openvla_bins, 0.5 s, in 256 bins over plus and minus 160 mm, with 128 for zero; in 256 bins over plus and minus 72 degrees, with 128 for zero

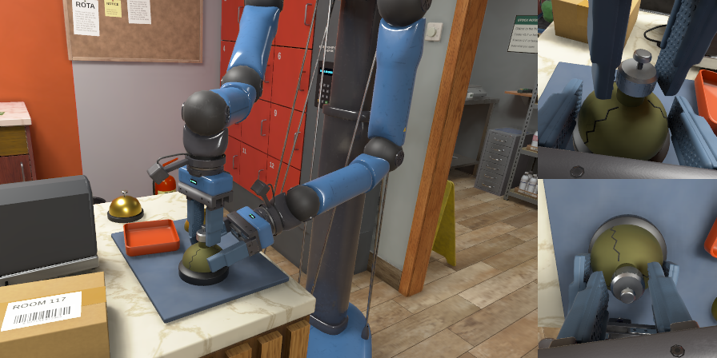R -118 100 745, -6 94 33, -73 -27 62, 39. L -119 135 757, -84 38 -39, -51 -32 80, 81. Base. Camera 442, 6 -94 -33

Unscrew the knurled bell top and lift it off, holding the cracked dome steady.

128 129 128 122 226 163 105 128 128 128 128 128 128 190 128 128 128
